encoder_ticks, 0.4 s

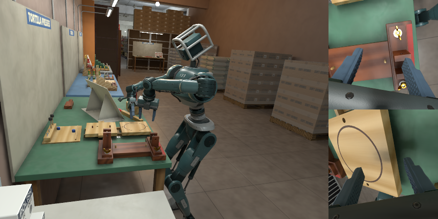R joints 57 54 -71 112 -88 61 48, 407 -114 884, 0 58 -82, 1 -82 -58, 65. L joints 116 65 -115 120 -72 74 -63, 381 229 992, -2 -24 -97, -92 39 -7, 65. Torso joints 393. Base. Camera 645 1332 1387, -30 -91 -29, -95 29 8
2699,2664,1235,3322,1045,2737,2599,65,3366,2785,739,3412,1233,2886,1331,65,393,0,0,2048

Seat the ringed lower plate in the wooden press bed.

2696,2660,1232,3321,1038,2734,2601,65,3328,2746,699,3401,1248,2749,1731,65,393,0,0,2048
